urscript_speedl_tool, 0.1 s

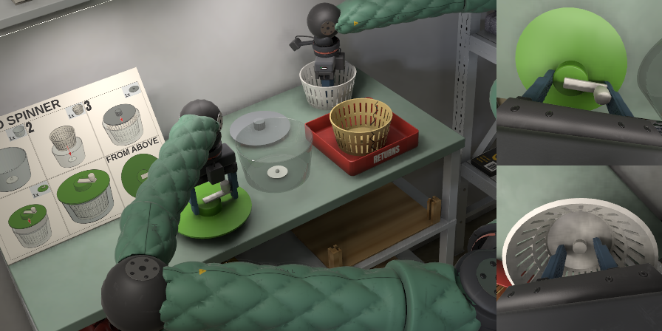R 92 1085 1745, 0 100 0, 22 0 98, 48. L -192 1056 1301, 0 100 0, 89 0 47, 84. Camera 1963, -7 60 80, 99 11 0

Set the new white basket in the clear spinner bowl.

speedl(in_tool([0.000, 0.000, 0.000, 0.00, 0.00, 0.00]), a=5) # right
rq_move(236) # right
speedl(in_tool([0.000, 0.000, 0.000, 0.00, 0.00, 0.00]), a=5) # left
rq_move(84) # left
